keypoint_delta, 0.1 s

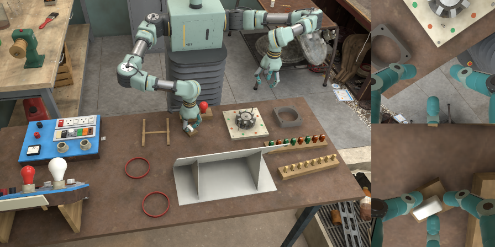R 23 1068 976, 0 100 0, 41 0 91, 31, tips 0 -24 147, 20 12 146, -20 12 146. L 397 898 1117, 1 100 1, -100 1 -5, 50, tips 0 33 147, 29 -16 147, -28 -16 146. Base. Camera 1903, 0 73 68, 100 -1 0

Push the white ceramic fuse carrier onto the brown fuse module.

R499499500502501504499501496t500502500i498499500m501499500 L500500500504500500495500500t500500500i499500500m500500501 B500500500
